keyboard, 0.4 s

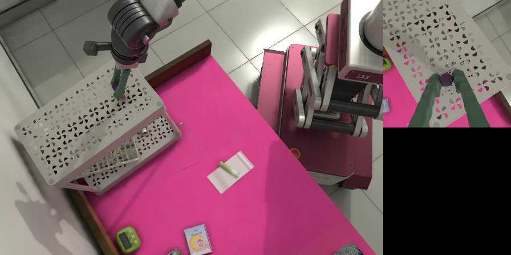R -193 784 403, -31 95 -4, -26 -5 96, 19. Camera 1632, 0 94 35, 100 0 0

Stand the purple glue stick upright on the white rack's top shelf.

> r1 z29
